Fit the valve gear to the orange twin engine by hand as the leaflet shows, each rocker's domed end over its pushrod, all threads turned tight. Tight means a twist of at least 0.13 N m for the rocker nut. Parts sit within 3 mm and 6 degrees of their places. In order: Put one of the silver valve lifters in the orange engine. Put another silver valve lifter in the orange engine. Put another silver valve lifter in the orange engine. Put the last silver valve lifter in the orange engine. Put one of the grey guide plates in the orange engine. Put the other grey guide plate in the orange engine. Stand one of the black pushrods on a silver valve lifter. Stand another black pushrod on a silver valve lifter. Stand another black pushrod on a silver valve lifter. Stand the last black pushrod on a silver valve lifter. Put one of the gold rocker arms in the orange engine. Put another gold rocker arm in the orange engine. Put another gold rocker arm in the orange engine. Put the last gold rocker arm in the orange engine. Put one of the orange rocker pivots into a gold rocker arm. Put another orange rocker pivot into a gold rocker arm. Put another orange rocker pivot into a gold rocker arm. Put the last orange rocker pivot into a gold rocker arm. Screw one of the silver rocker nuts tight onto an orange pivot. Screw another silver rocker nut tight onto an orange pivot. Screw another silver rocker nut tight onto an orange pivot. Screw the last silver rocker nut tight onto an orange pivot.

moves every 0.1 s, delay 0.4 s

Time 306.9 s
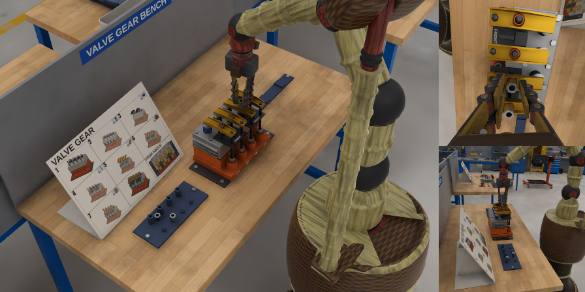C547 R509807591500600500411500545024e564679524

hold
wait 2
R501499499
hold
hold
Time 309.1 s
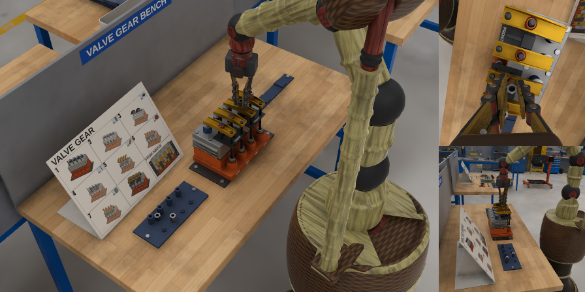C547 R508807591500600500407500536016e564679524

R502499500500563501500
R502499499500563501500
R502499499500562501500
R502499499500562501500
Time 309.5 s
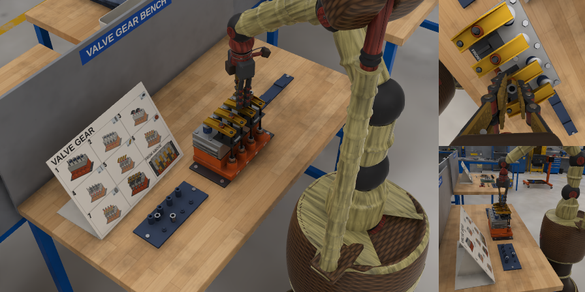C547 R508807591500600500457500590016e564679524

R502499499500563501500
R502499499499563501500
R502499499499563501500
R502499499499563501500
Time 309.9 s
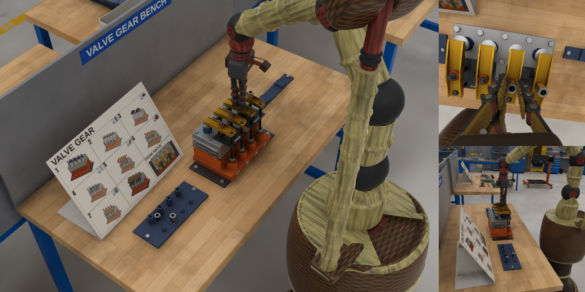C547 R508807591500600500551500586016e564679524

R501499498500563501500
R501499498500563501500
R501499498500563501500
R501499498499563501500
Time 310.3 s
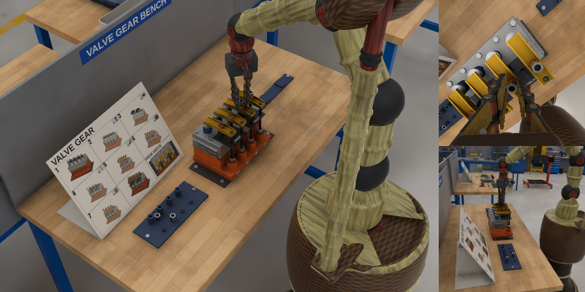C547 R508807591501600500599500517016e564679524

R501499499500562501500
R501499499500562501500
R500499499500563501500
R500499499500563501500
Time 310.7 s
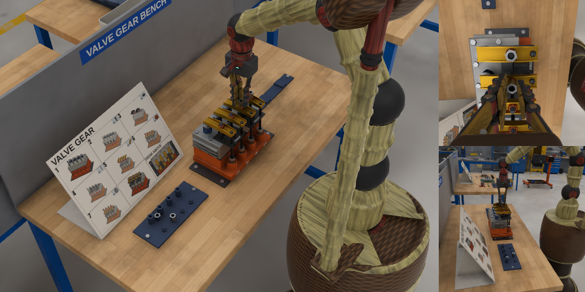C547 R509807591501600500576499435016e564679524

R500499499500563501500
R500499499500557501500
R500499499501536501500
R500499500501515501500
